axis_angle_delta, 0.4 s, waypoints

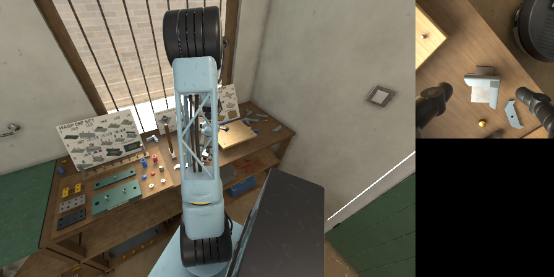R 303 -497 157, 0 1 -100, -22 98 1, 89, tips 0 -57 176, 30 122 159, 0 55 178, -30 125 157. Base. Head -61 42. Camera -20 129 848, 36 -65 -67, -88 -48 0

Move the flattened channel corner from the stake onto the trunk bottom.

position: 1.0 -0.1 -7.5; rotation: -0.42 -0.19 -0.89 0.5; gripper: 8.9; thumb: 0.0 0.0 0.0; index: 0.0 0.3 -0.3; middle: 0.0 0.1 0.0; ring: 0.0 0.0 0.0
base: 0.0 0.0 0.0
